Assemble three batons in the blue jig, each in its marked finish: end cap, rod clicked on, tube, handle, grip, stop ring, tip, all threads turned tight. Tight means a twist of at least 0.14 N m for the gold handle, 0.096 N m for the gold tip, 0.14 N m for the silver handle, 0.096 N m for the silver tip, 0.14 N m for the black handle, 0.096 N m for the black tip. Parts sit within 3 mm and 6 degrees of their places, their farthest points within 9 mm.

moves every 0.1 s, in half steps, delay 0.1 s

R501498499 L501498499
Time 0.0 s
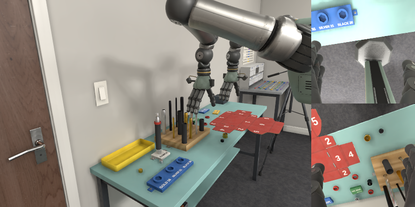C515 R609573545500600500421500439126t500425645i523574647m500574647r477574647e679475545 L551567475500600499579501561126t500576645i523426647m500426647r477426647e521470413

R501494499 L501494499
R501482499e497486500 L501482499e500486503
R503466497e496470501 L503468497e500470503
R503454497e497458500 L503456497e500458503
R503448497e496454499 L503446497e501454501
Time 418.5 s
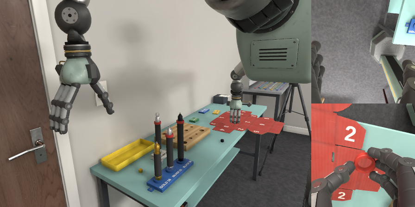C515 R627619574500600500462500408031t500478645i523516646m500527648r477517645e651491528 L453540371500600499562501578126t500576645i523426647m500426647r477426647e479456305

R426418475500496500500t500502499i500502500m500491497r500503500
R401422467500496500500i500502500m500492498
R385434463500496500500t500502499r500502500
R375446458499496499500t500505498m500491498r500500501
R372458453499496499500t500509498i500498500m500490498r500498500e436490522
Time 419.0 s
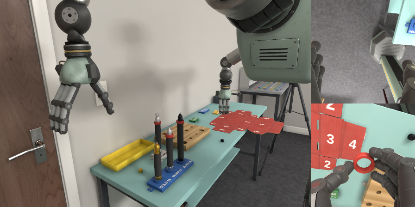C515 R600600565500600500465500406032t500476645i523518646m500525647r477520646e650485529 L453540371500600499562501578126t500576645i523426647m500426647r477426647e479455305

R372464447500496500500t500512496i500497499m500489497r500496499
R374468446500496500500m500488497
R377470440500496500500t500509497m500489497
R377470434499496501500t500508498r500499500
R384472430499496501500m500487497r500501500
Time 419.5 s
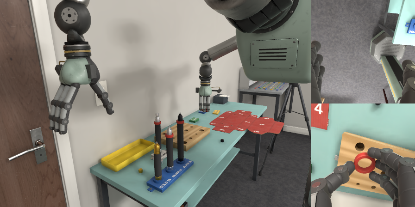C515 R565592550500600500469500405031t500478645i523516645m500527648r477516645e629484534 L453540371500600499562501578126t500576645i523426647m500426647r477426647e479456305

R385470426500496500500e401494503
R391470420500496500500t500507498m500489497e401492498
R393472412500496500500i500500501e400496491
R399472406500496500500m500488497e399500485
R406474399500496500500e395494478
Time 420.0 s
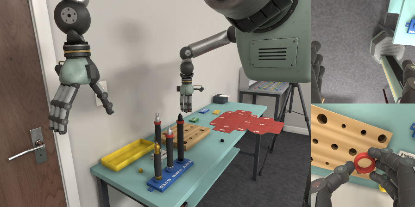C515 R532583524500600500473500404031t500478645i523516646m500526648r477517645e603483532 L453540371500600499562501578126t500576645i523426647m500426647r477426647e479456305

R413474394500496500500t500506499m500490498e397478471
R420474390500496500500t500505499i500501500r500501501e398476464
R426476385499496501500t500504499e398470455 Le497498506
R431476379499494501500t500503499i500502500m500491498r500502501e396460445 Le497496506
R437480379m500492498e402472437
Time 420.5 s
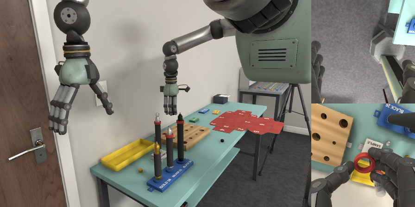C515 R513578496500600500476500403032t500477645i523517646m500526648r477518646e575475522 L453540371500600499562501578126t500576645i523426647m500426647r477426647e479456305

R443482373500496500500t500503499i500502500r500502500e408484434
R447484372500496500500t500504499i500501500m500491498r500501500e409480421
R451488373499496501500t500506499i500499500m500490498r500499500e417484418
R454492373499496501500t500509497i500497499m500489497r500497499
R460498376499496501500t500510497
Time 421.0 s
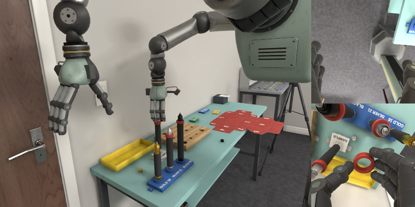C515 R497574460500600500480500402031t500477645i523518646m500525647r477518646e552471501 L453540371500600499562501578126t500576645i523426647m500426647r477426647e479455305

R467506388500496500500t500509497m500490497
R474516412t500507498
R481522436i500500501r500501500
R490522462
R498516482
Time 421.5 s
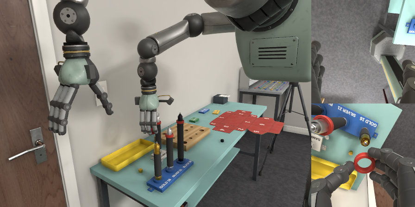C515 R490579438501600500482500402031t500477645i523517646m500526647r477517645e541477484 L453540371500600499562501578126t500576645i523426647m500426647r477426647e479455305

R501508496t500506499m500490498
R503500500t500505499i500501500
Rm500491498
Rt500504499r500501501
Rt500503499i500501500m500492498
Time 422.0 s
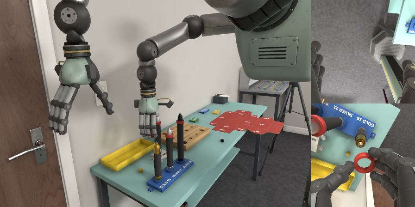C515 R490580437500600500482500402031t500477645i523517646m500526648r477518646e541478483 L453540371500600499562501578126t500576645i523426647m500426647r477426647e479455305

Ri500501500
R506498503r500501500
Rt500504499m500492498
Rt500506499m500491498r500500499
Rt500507498i500499500m500490498r500499500
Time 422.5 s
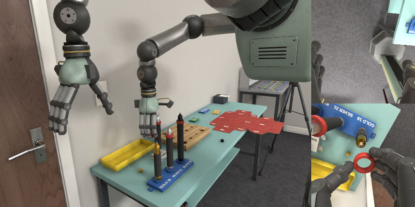C515 R490580438500600500482500402032t500476645i523518646m500526647r477519646e541478483 L453540371500600499562501578126t500576645i523426647m500426647r477426647e479455305

Rt500508498r500498500
hold
R506502500t500506498m500491498r500499500
R507504501t500504499i500501500m500492498r500501500
R510508501t500503499r500502500
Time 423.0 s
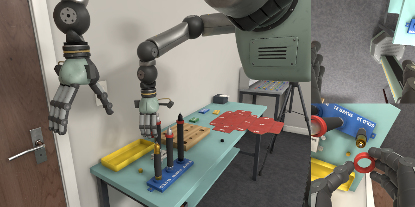C515 R491581438500600500482500402031t500477645i523517646m500526648r477518646e541478483 L453540371500600499562501578126t500576645i523426647m500426647r477426647e479455305

R513512501i500502500m500493498
R517516500t500503499
R517518500t500505499i500501500m500492498
R516516501t500508498i500498500m500490498r500498500
R516514501t500511497i500496499m500489497r500497499
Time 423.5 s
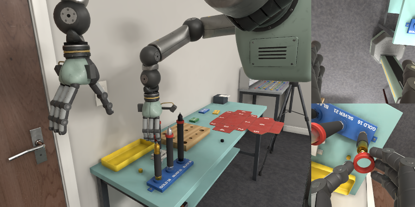C515 R494585438500600500482500402031t500476645i523519646m500526647r477519646e542481485 L453540371500600499562501578126t500576645i523426647m500426647r477426647e479455305

R513512501
R510508501t500508498i500499500m500490498
R507508501t500505498i500501500m500491498r500501500
R504514501t500503499i500502500r500502501
R503514500m500492498
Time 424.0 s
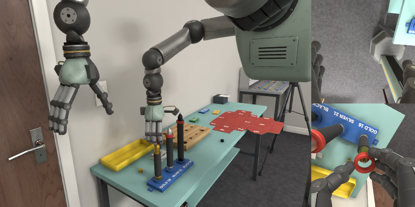C515 R495589438500600500482500402032t500477645i523517646m500526648r477518645e542484485 L453540371500600499562501578126t500576645i523426647m500426647r477426647e479455305

R503512500t500503499
R503512500t500504499m500490498
R504510499t500506498i500499500
R504508499t500507498m500489498r500499500
R504508501
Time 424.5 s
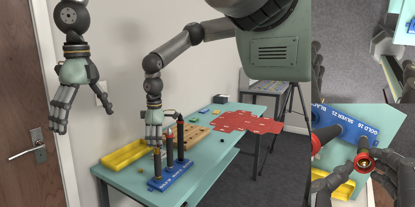C515 R495592438500600500482500402031t500477645i523517646m500526648r477519646e542486485 L453540371500600499562501578126t500576645i523426647m500426647r477426647e479455305

R504508501m500490498
Rm500491498
Rt500506499
hold
R503498500t500505499i500501500r500501500
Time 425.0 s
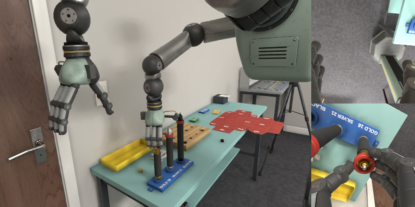C515 R495593438500600499482499402031t500477645i523517646m500526648r477518646e542486485 L453540371500600499562501578126t500576645i523426647m500426647r477426647e479455305

Rm500492498
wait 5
R503498500
hold
Rt500503499m500495499
Rt500501500m500499500
Rt500499500m500501500
Ri500501500r500501500
Rt500499500i500502500m500501500r500502500
Rt500499500i500502500m500501500r500502500
Rt500495500i500505500m500504500r500505500
Rt500491499i500509500m500506499r500509500
Rt500494499i500509501m500504499
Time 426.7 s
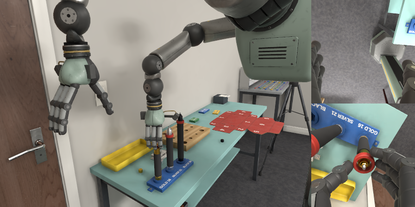C515 R495592438500600500482500402039t500473646i523521646m500529648r477522646e542486484 L453540371500600499562501578126t500576645i523426647m500426647r477426647e479455305

Rm500501499r500506500
Rm500498500
Ri500502500m500498500
hold
R503502500
R504504499
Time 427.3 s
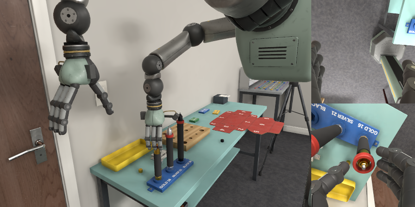C515 R495592438500600500482500402045t500468645i523530647m500530647r477530646e542486484 L453540371500600499562501578126t500576645i523426647m500426647r477426647e479455305

R504504499
R504504499
hold
R504500499
hold
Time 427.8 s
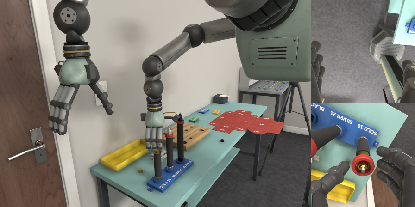C515 R496594437500600500482500402045t500468645i523530646m500530647r477530646e542487484 L453540371500600499562501578126t500576645i523426647m500426647r477426647e479455305

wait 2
Rt500502500i500497500m500497500r500498500
R503500500501502501500t500506500i500494500m500493500r500494500
Rt500509500i500491500m500490500r500491500
R503498500500500500500t500511500i500489500m500489500r500489500
Rt500511500i500495500m500498500r500494500
Rt500499500i500495500m500500499r500496500
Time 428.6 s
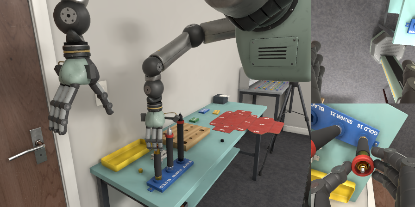C515 R495594437500600500481500402032t500475646i523519647m500524648r477519646e542487484 L453540371500600499562501578126t500576645i523426647m500426647r477426647e479455305

Rt500505499i500498500m500493498r500499500
Rt500513495i500494498m500486496r500495498
Rt500524490i500490496m500483495r500490496
Rt500526489i500489496m500481494r500489496
R504502501497498500500m500478493
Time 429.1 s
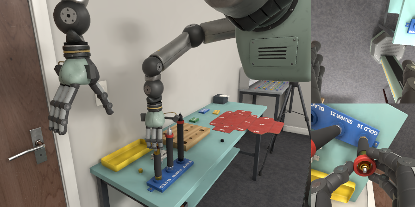C515 R495594437500600500481500402030t500479644i523513644m500527648r477512644e542487484 L453540371500600499562501578126t500576645i523426647m500426647r477426647e479455305

R504504504496498501500m500475492
R504510504493500501500
R504516504493500501500r500496499
R506520503493500501500
R504522501494500500500
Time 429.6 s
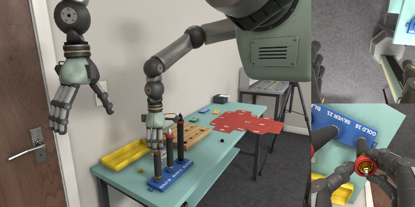C515 R496597438499600493482493402029t500480644i523512644m500527648r477511644e544489487 L453540371500600499562501578126t500576645i523426647m500426647r477426647e479455305

R504524501497500500500
R503526500
R503524500
R504520501
R506516500
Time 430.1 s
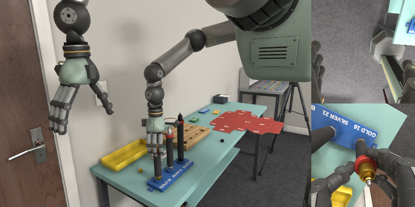C515 R495601438499600493482493402029t500480644i523512644m500527648r477511644e545493487 L453540371500600499562501578126t500576645i523426647m500426647r477426647e479455305

R504512499
R504512499
hold
hold
R501498501t500521492
hold
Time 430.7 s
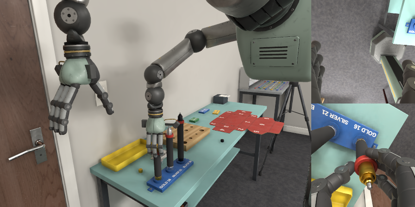C515 R495601438499600493482493402029t500480644i523512645m500527648r477511644e544493487 L453540371500600499562501578126t500576645i523426647m500426647r477426647e479455305

R503502500
hold
hold
R503498500
hold
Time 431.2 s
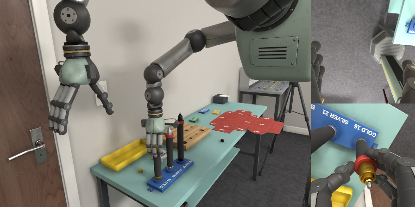C515 R495601438499600493482493402029t500480644i523512645m500527648r477511644e544493487 L453540371500600499562501578126t500576645i523426647m500426647r477426647e479455305

hold
Ri500493497r500495498
hold
R506502500t500513496i500496499m500484496r500497499
R506508500t500502500i500499500m500497500r500499500
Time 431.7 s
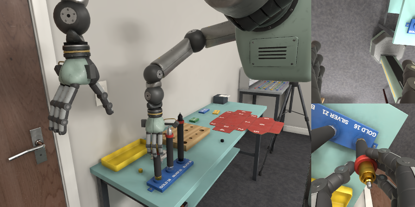C515 R495601438499600493482493402030t500480644i523512645m500527648r477511644e544493487 L453540371500600499562501578126t500576645i523426647m500426647r477426647e479455305

R507512499500502500500t500499500i500501500m500501500r500501500
hold
Ri500502500m500501500r500502500
R501502501t500500499m500501500r500502500
R503500500499498501500t500496500i500505500m500504500r500505500
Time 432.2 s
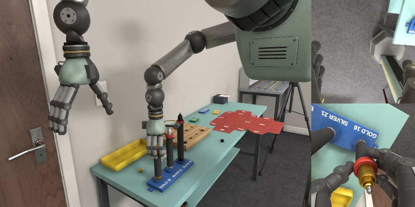C515 R495603438499600493481493402033t500478644i523514645m500528648r477513644e545494486 L453540371500600499562501578126t500576645i523426647m500426647r477426647e479455305

Rt500491500i500512501m500506499r500513501
R504492501500500500500t500488500i500514501m500506499r500515502
R504480501t500491500i500512501m500503499r500513502
R503460500t500496500i500507501m500500499
R503432500m500498500
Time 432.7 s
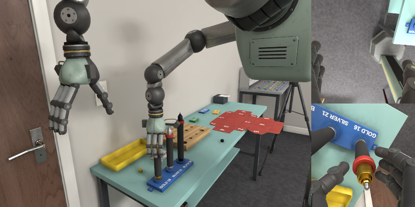C515 R496597438499600493482493402049t500467644i523530646m500533647r477529646e545492488 L453540371500600499562501578126t500576645i523426647m500426647r477426647e479455305

R513408504500498500500m500498500
R531392514m500498500r500501500
R558396527500498500500i500501500e529432556
R591426542500498500500
R615464554500498500500
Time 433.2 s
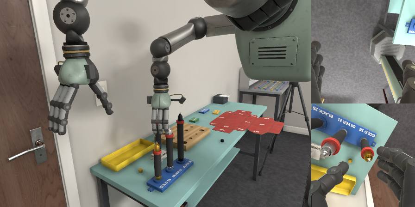C515 R510574445498600493483493402047t500467644i523531646m500531647r477530646e553476502 L453540371500600499562501578126t500576645i523426647m500426647r477426647e479455305

R625496564501498499500
R626516569501496499500
R623528571e591508573
R619530576501498499500
R615530580503496497500
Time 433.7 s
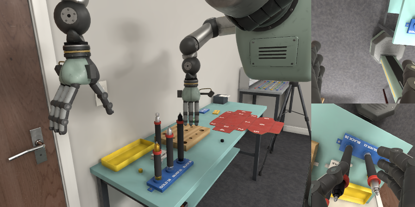C515 R543579465499600494486494401047t500467644i523531646m500531647r477531646e578477524 L453540371500600499562501578126t500576645i523426647m500426647r477426647e479455305

R612534586503496497500
R605536593504498499500e632512543
R598538597503498500500e639506530
R591542601503498500500
R587546606504498499500
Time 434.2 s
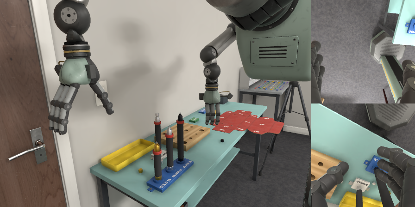C515 R567589489499600497488497401047t500467644i523531646m500531647r477531646e616480534 L453540371500600499562501578126t500576645i523426647m500426647r477426647e479455305

R580548607504496499500
R571552610e610520485
R567558608503498500500e589516484
R563566604503498500500
R554574596503496500500
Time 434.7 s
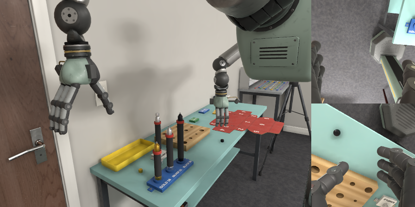C515 R587605519500600499490499401047t500467644i523531646m500531647r477531646e643485531 L453540371500600499562501578126t500576645i523426647m500426647r477426647e479455305

R542574578e510532493
R529570554e494532497
R517562531
R506542514501498501500
R504524504
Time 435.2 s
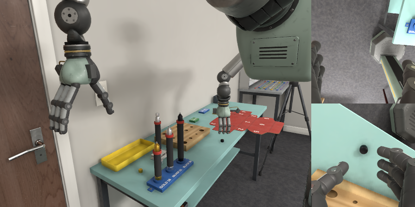C515 R594622533500600500492500400047t500467644i523531646m500531647r477531646e642492530 L453540372500600499562501578126t500576645i523426647m500426647r477426647e479455305

hold
R503502497
hold
hold
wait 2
R497498497
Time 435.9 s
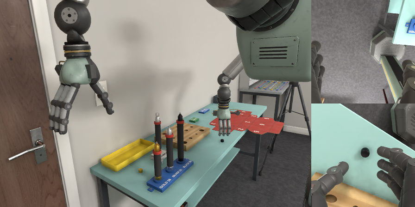C515 R594624533500600500492500400047t500467644i523531646m500531647r477531646e641492530 L453540371500600499562501578126t500576645i523426647m500426647r477426647e479455305

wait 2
R501498499
hold
Ri500499500m500499500r500499500
R503504497t500504501i500496500m500495500r500496500
R501512496i500495500r500495500
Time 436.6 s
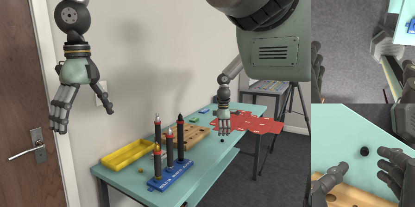C515 R593624532500600500492500400045t500467644i523530646m500530647r477530646e641493530 L453540371500600499562501578126t500576645i523426647m500426647r477426647e479455305

R501524493t500504500i500495500m500495500
R501536493t500505500i500496500m500496500r500496500
R501542493t500503499i500499500m500498499r500499500
R501540496t500514496i500494498m500493498r500494498
R501532499t500502500i500499500m500499500r500499500
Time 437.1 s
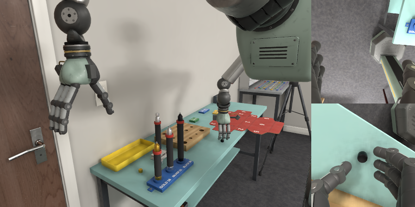C515 R593633531500600500492500400034t500473645i523525646m500524646r477525646e636498530 L453540371500600499562501578126t500576645i523426647m500426647r477426647e479455305

R503520500t500505499i500497500m500497500r500497500
R503510500t500497502i500501501m500502501r500501501
hold
hold
Rt500497501r500502501
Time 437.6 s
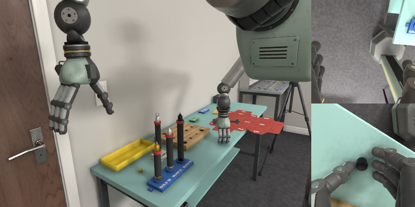C515 R593636531500600500492500400028t500477644i523523646m500522646r477522646e635500530 L453540371500600499562501578126t500576645i523426647m500426647r477426647e479455305

Rt500499501m500501501r500501501
Rt500503501i500497501m500497501r500497501
R503502500500502500500t500504500i500493500m500493500r500493500
Rt500505500i500495500m500495500r500495500
R503504500500500500500t500505500i500494500m500494500r500495500
Rt500505500i500495500m500495500r500495500
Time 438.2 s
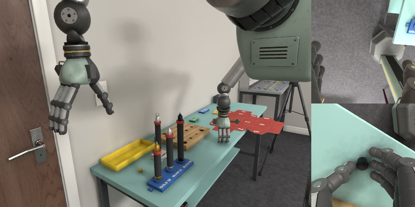C515 R593636531500600500491500400020t500480645i523517647m500517647r477518647e635500530 L453540371500600499562501578126t500576645i523426647m500426647r477426647e479455305

Rt500505500
Rt500503499i500499500m500499500r500499500
R503502497t500506498i500499499m500497499r500499499
R503492497499496499500t500510496i500497498m500495498r500498498
R501478496500490500500
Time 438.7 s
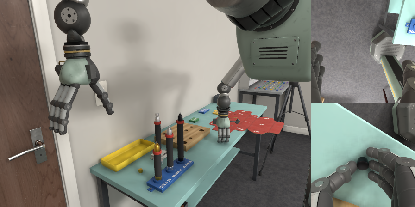C515 R593636531500600500493500400016t500483645i523513646m500516647r477513646e635500530 L453540371500600499562501578126t500576645i523426647m500426647r477426647e479455305

R494454492500476500500t500506498i500498500m500494498r500498500
R489432486500458500500t500501500i500501501m500494498r500501501
R477416478500436500500t500501500m500493498r500501501
R466412469500418500500
R454416461499408499500t500504499
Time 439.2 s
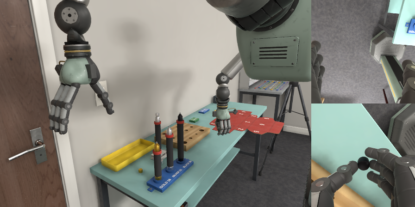C515 R588618526500600500540501408016t500483645i523512646m500517647r477513646e640490531 L453540371500600499562501578126t500576645i523426647m500426647r477426647e479455305

R449422455499406499500t500505498i500499500r500499500
R443426449500406500500t500506498m500493498
R440428447500404500500t500507497i500498499r500498499
R442430448499404499500t500507497i500498499m500492497
R442432448499404499500m500491497e436470510
